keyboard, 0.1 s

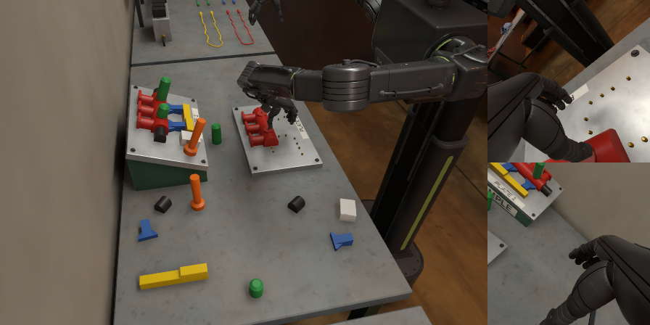R 79 474 1212, 0 100 0, -99 0 -17, 81, tips 13 -10 103, 18 89 104, 3 90 105, -11 90 102, -24 88 86. L 117 661 886, -3 100 8, -93 0 -37, 57, tips 13 -5 104, 18 -74 105, 3 -74 105, -10 -74 102, -23 -74 92. Base. Camera 749, 0 68 73, 100 0 0

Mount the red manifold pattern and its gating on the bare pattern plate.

R> d1 L> d1 x1
